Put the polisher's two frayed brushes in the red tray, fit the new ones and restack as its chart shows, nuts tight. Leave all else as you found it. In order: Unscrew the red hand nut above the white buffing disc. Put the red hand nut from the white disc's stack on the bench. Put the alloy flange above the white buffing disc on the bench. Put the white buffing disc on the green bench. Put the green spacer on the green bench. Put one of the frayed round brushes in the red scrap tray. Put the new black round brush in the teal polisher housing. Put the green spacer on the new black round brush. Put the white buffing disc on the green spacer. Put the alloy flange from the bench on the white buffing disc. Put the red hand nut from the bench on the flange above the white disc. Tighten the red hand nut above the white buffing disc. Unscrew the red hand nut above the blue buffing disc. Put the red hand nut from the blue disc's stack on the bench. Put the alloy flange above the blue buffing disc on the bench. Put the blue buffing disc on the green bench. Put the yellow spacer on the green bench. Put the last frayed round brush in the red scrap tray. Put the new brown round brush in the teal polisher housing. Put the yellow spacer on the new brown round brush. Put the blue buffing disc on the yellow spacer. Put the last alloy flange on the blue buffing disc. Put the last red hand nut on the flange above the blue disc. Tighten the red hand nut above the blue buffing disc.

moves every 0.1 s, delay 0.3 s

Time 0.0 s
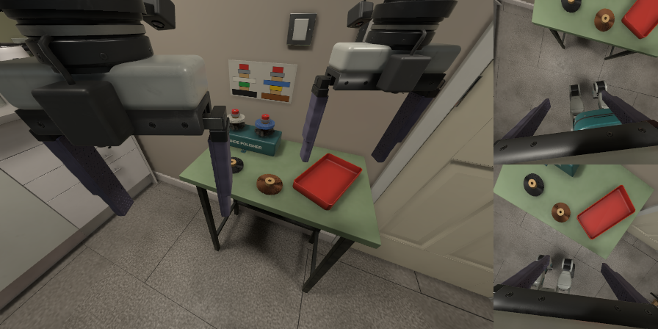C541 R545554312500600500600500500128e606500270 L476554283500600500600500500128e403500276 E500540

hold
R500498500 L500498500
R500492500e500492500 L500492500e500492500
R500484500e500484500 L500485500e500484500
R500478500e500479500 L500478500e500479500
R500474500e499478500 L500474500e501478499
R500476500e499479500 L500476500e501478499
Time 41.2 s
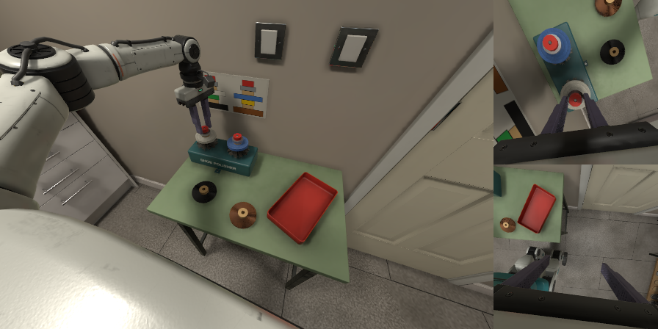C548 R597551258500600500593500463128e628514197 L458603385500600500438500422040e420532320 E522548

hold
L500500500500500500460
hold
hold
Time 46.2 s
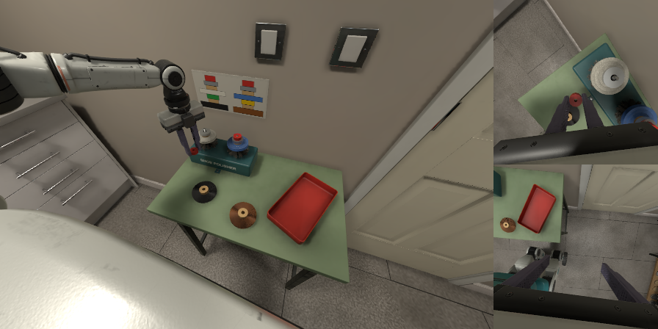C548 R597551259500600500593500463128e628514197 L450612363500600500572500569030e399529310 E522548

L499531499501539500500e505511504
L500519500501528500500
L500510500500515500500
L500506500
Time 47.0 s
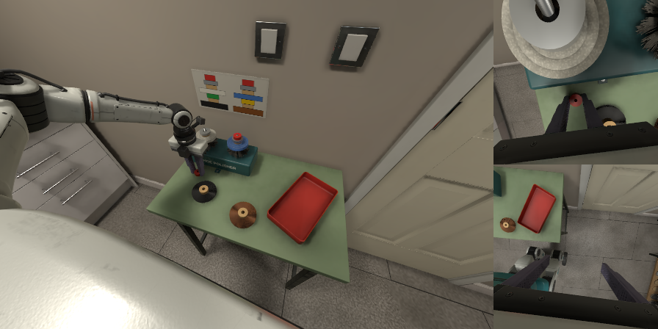C548 R597550258500600500593500463128e628514197 L449640359500600500595500469030e402538312 E522548

L500501500500500500531
hold
hold
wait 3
L500495500
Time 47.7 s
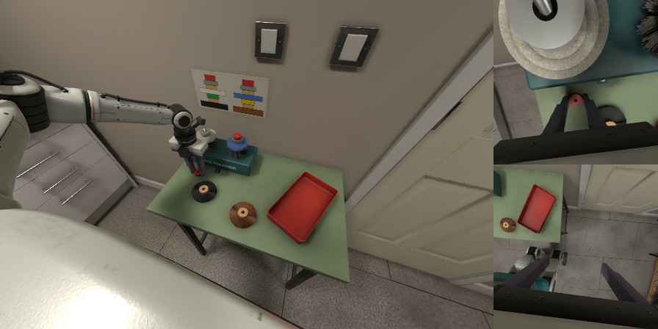C548 R597550258500600500593500463128e628514197 L449640359500600500595500469047e402538313 E522548

L500487500
L500475500
L500464500
L500456500
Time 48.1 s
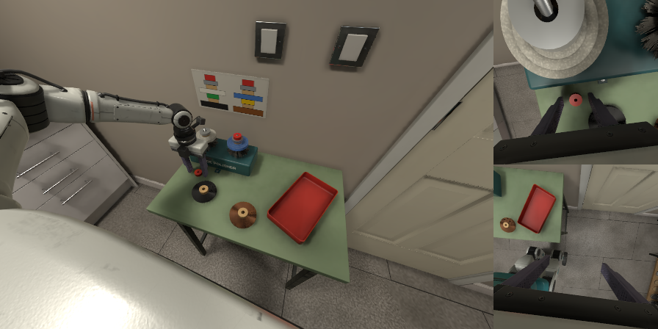C548 R597550258500600500593500463128e628514197 L449639359500600500595500469061e402538312 E522548

L500453500e493483493
L502451504e498482496
L504449509e503482499
L506451519
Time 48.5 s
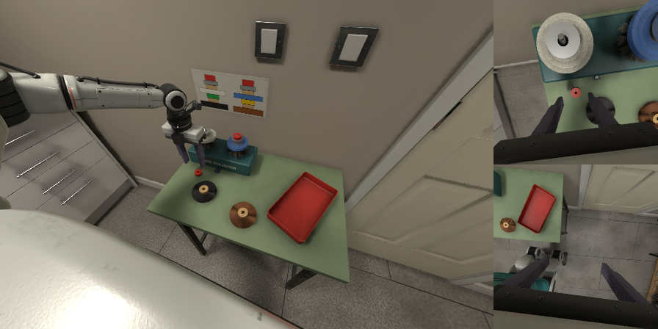C548 R597550258500600500593500463128e628514197 L449622359500600500595500469061e398533310 E522548

L510457530
L514471539
L516486546
L514504542
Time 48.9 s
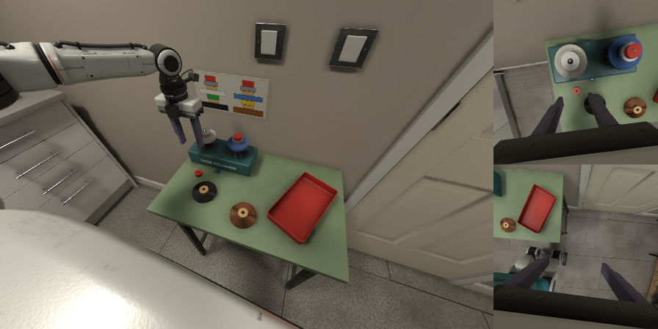C548 R597551259500600500593500463128e628514197 L451601366500600500595500469061e400526309 E522548

L510519529
L505525516e517510507
L501524507e506508503
L499517502e499505500
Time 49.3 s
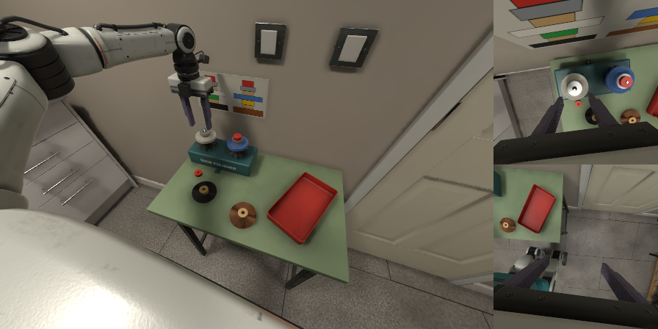C548 R597551258500600500593500463128e628514197 L457597381500600499595500468061e417525318 E522548

L499509500
L500504500
hold
hold
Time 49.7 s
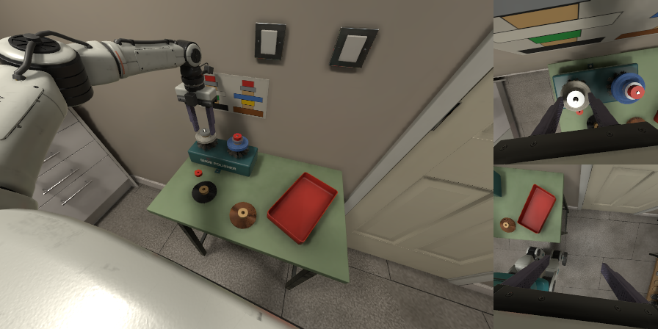C548 R597551258500600500593500463128e628514197 L458606386500600500595500469061e422529321 E522548

hold
L499500500500500500460
L499500500500500500460
L500500500500500500460
L500500500500500500460
L500500500500500500460
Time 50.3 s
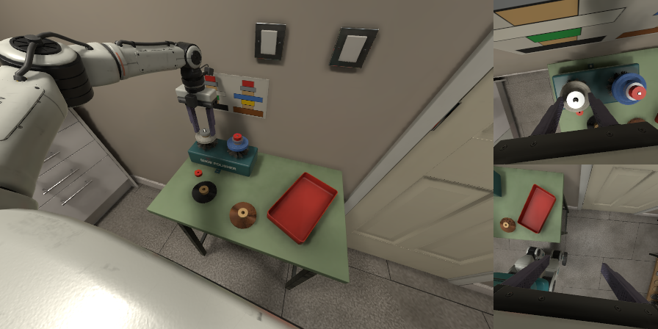C548 R597551258500600500593500463128e628514197 L458607386500600500595500469061e422530321 E522548

L500500500500500500490
L500499500500500500490
L500492500500500500490
L501484500
L502477497
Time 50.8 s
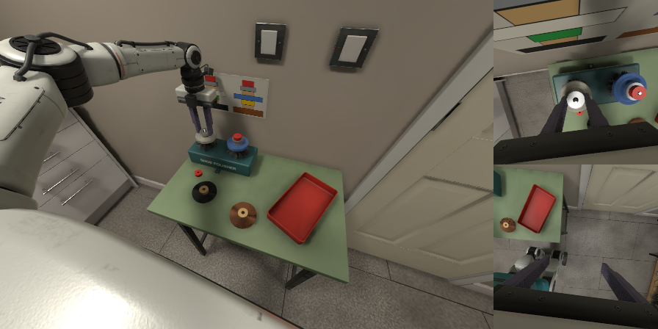C548 R597551258500600500593500463128e628514197 L458607386500600500595500469042e421530321 E522548

L505475493
L512483480
L520495468
L524508461e486494493
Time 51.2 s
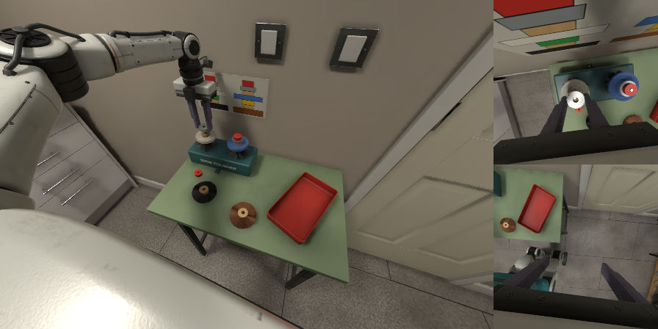C548 R597551258500600500593500463128e628514197 L458599385500600500595500469042e421527320 E522548

L526516460e490497495
L526524460e494502498
L524529462e499505501
L522534466e501508502
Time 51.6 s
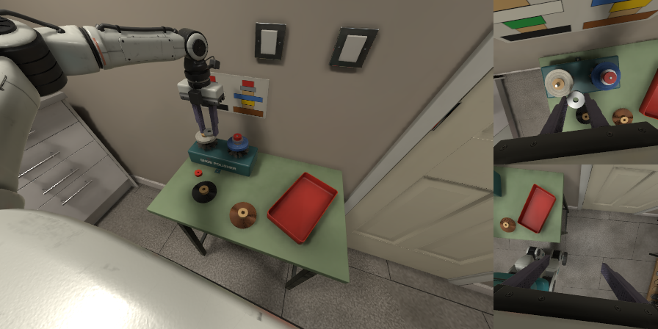C548 R597551258500600500593500463128e628514197 L467599371499600501595501469042e416523317 E522548

L520537469e505510504
L518541472e507513505
L515543477e510514506
L511545483
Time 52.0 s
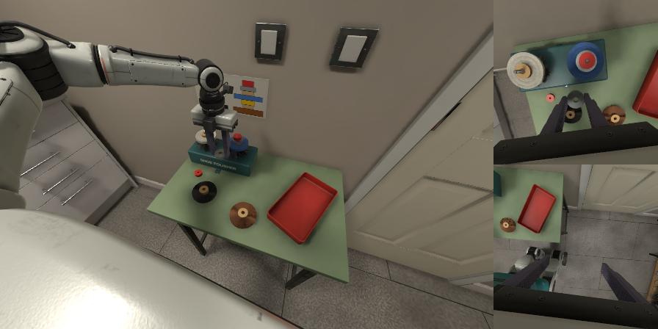C548 R597551258500600500593500463128e628514197 L478612355499600500595501469042e415525318 E522548

L508544489
L504535494
L501522498
L500512500
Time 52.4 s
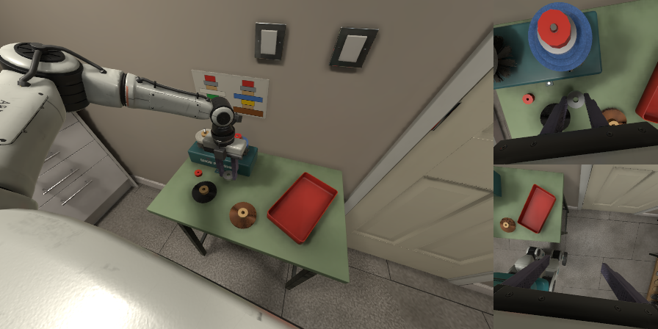C548 R597551258500600500593500463128e628514197 L484631346499600500595500469042e420532320 E522548

L500507501
L500503500
hold
hold
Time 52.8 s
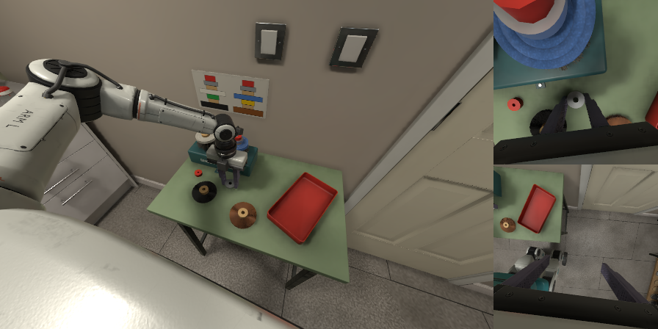C548 R597551258500600500593500463128e628514197 L484640345500600500595500469042e422537322 E522548

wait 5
L500501500500500500519
hold
hold
hold
L500496500
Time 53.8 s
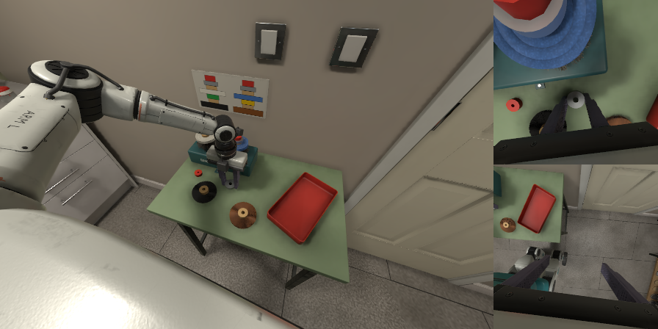C548 R597551258500600500593500463128e628514197 L484641345500600500595500469042e422538322 E522548

L500488500
L500476501e493486497
L499463502e492480496
L497454504500500500500e489478494
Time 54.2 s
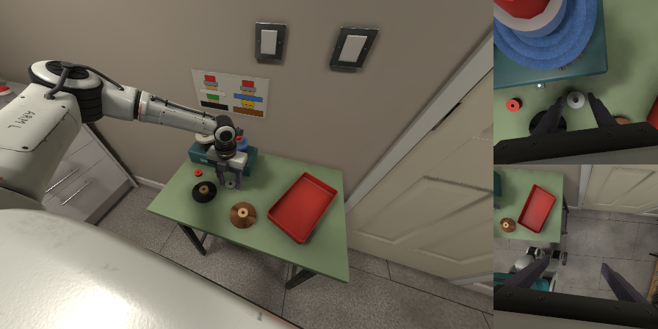C548 R597551258500600500593500463128e628514197 L484641345500600500595500469061e422538322 E522548

L495450506e489478493
L493450511
L490451516
L486456521
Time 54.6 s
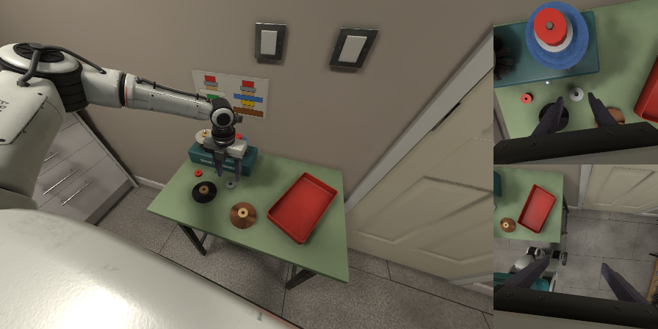C548 R597551259500600500593500463128e628514197 L484629346500600500595500469061e419530320 E522548

L482461527
L479468534e499491497
L476476539e502494499
L474486541e506499502
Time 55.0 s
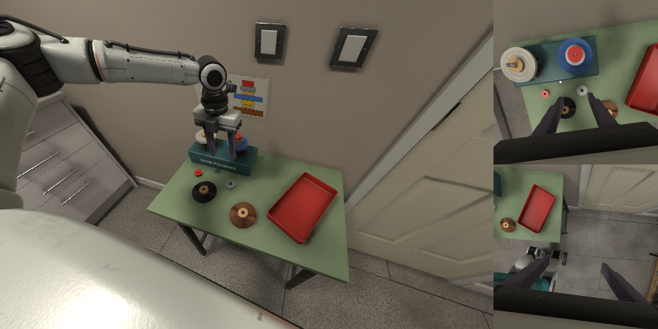C548 R597551258500600500593500463128e628514197 L479605353500600500595500469061e414523317 E522548

L472497543e510504505
L473507542
L476515538
L482522528
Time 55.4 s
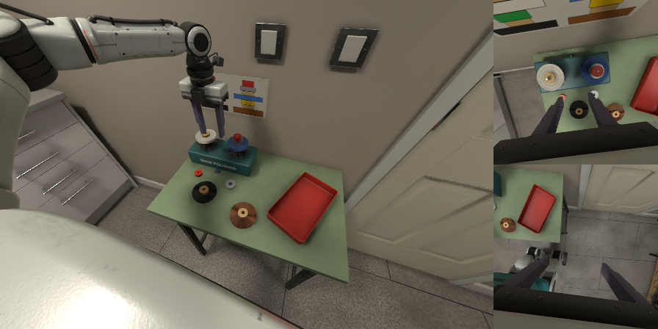C548 R597551259500600500593500463128e628514197 L469594369501600500595499469061e415521317 E522548

L491527515
L497526505
L500522501
L500515501
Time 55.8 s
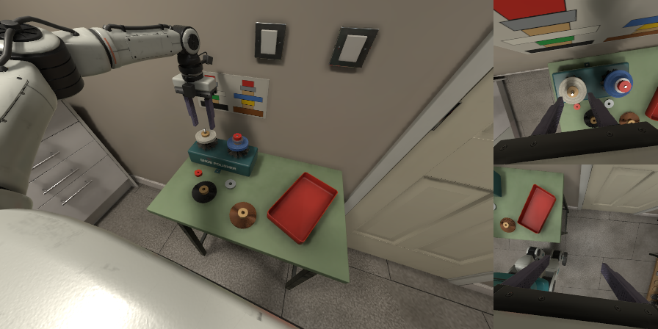C548 R597551258500600500593500463128e628514197 L458599384500600499595499469061e421526320 E522548

L500508500
L501503500
hold
hold
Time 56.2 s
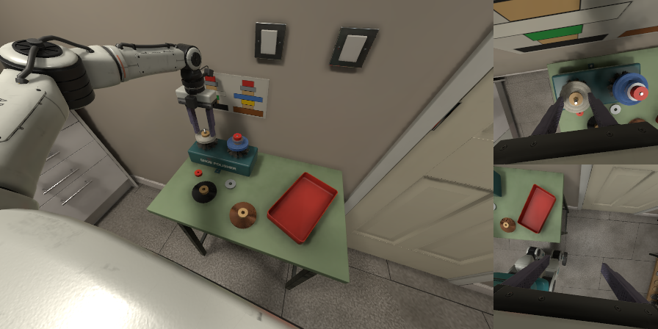C548 R597551258500600500593500463128e628514197 L458608386500600500595500469061e421531321 E522548

L500500500
hold
L500500500500500500460
L500500500500500500460
L500500500500500500460
hold
L500500500500500500460
L500500500500500500463
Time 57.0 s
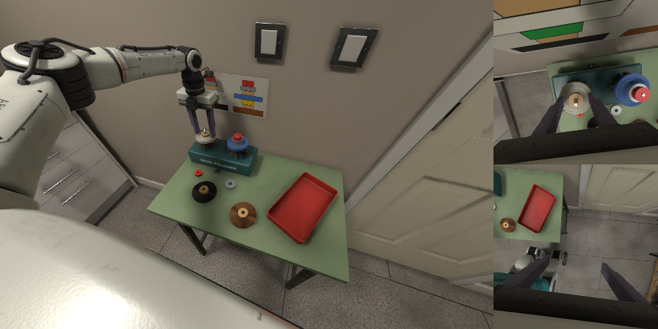C548 R597551258500600500593500463128e628514197 L458609386500600500595500469061e421531321 E522548

hold
hold
L500496500
L500489500
L500480500e500489498
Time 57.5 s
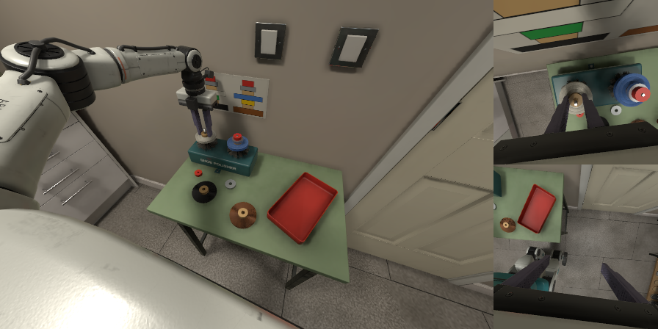C548 R597551258500600500593500463128e628514197 L458609386500600500595500469032e421531321 E522548

L500472500e502484498
L502470497
L507476493
L516483485
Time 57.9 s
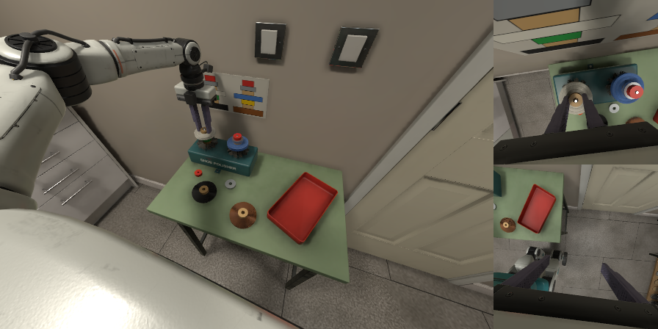C548 R597551258500600500593500463128e628514197 L458603386500600500595500469032e421529320 E522548

L527487474
L535492467
L538496465e501492498
L538501464e505492499
